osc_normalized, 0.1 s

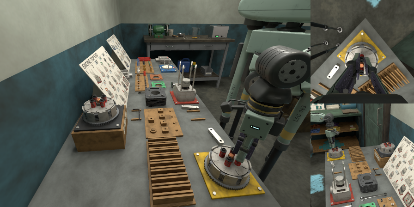R 532 68 103, 0 0 -100, 98 18 0, 12. Base. Camera 903 116 431, -58 -64 -51, -75 67 1

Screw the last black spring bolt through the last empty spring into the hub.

[0.000, 0.000, 0.000, 0.000, 0.001, 0.004, 0.79, 0.000, 0.000, 0.000]
